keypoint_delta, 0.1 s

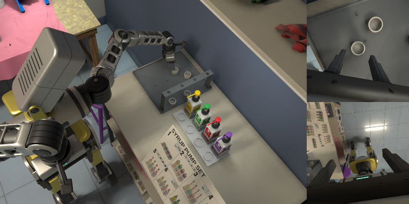R -191 716 233, 0 100 0, -79 0 -62, 110. L 165 1228 1041, 26 97 0, -1 0 -100, 54. Base. Camera 1302, 3 84 54, 100 -4 0

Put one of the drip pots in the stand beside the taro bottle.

R500500500 L504512499 B500500500
